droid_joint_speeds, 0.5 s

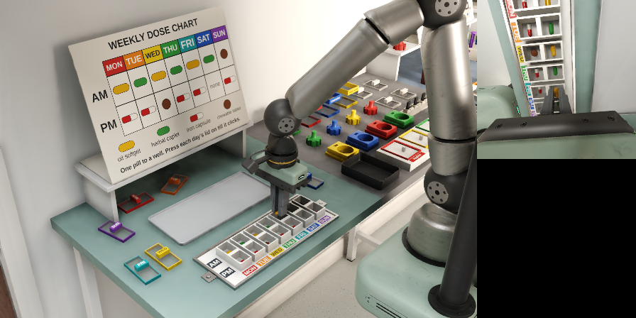R joints 7 10 53 128 -11 46 -37, 308 246 895, 0 0 -100, 100 0 0, 8. Torso joints 420. Base. Camera -356 1006 1616, 62 -60 -51, -70 -72 -1

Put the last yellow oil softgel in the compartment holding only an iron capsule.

[-0.05, 0.07, -0.04, 0.03, -0.09, -0.07, 0.08, 0.93, 0.000, 0.000, 0.000, 0.000]
